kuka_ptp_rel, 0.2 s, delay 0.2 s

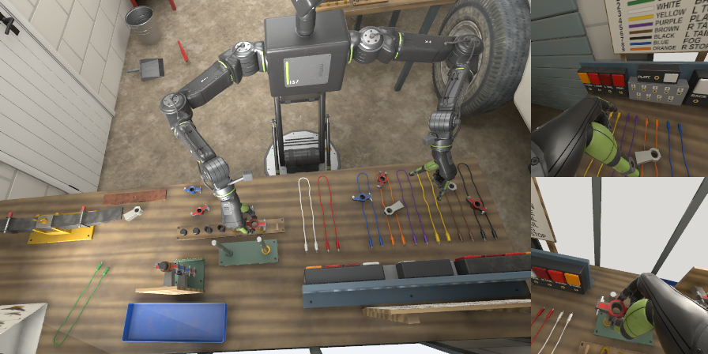R joints 95 51 -89 86 81 -52 57, 627 -218 277, 7 44 -90, 99 -16 0, 14, tips 15 27 124, 15 67 125, 7 45 63, -10 43 56, -22 41 51. L joints 74 82 -78 113 55 -53 87, 512 375 208, 27 -37 -89, -81 -58 -1, 72, tips 15 12 123, 15 -106 124, 6 -44 74, -10 -40 66, -21 -39 60. Torso joints 443. Base. Camera 866 -91 1167, -41 -8 -91, 3 99 -11

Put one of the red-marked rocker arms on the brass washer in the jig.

R: PTP_REL {A1 -0.59, A2 -2.49, A3 0.49, A4 -3.99, A5 0.61, A6 0.38, A7 -2.29}
R: GRIP(0.0)
L: PTP_REL {A1 0.03, A2 0.20, A3 0.04, A4 0.33, A5 -0.08, A6 -0.07, A7 0.15}
